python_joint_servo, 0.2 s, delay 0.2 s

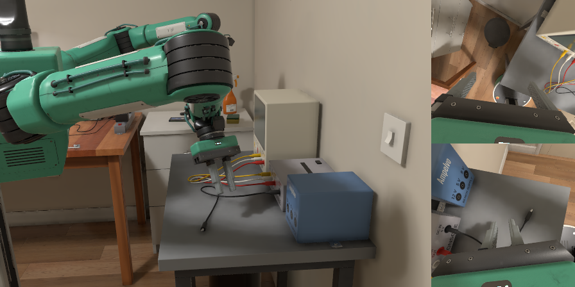R joints 109 42 -121 122 -99 96 -22, 492 -284 82, 8 -50 -86, -99 -14 0, 24. L joints 107 42 -93 88 -78 99 -134, 638 254 252, 0 0 -100, 0 -100 0, 110. Torso joints 550. Base. Camera 190 -1093 470, 31 90 -30, 94 -33 -2
right.servo_j([1.909, 0.739, -2.110, 2.125, -1.722, 1.670, -0.376])
right.gripper.move(0.024)
left.servo_j([1.872, 0.734, -1.625, 1.528, -1.355, 1.726, -2.337])
left.gripper.move(0.110)
torso.move(0.550)
base.move(0.000, 0.000, 0.000)

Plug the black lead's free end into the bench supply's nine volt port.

right.servo_j([1.879, 0.763, -2.095, 2.120, -1.588, 1.717, -0.105])
left.servo_j([1.873, 0.733, -1.625, 1.526, -1.354, 1.727, -2.337])
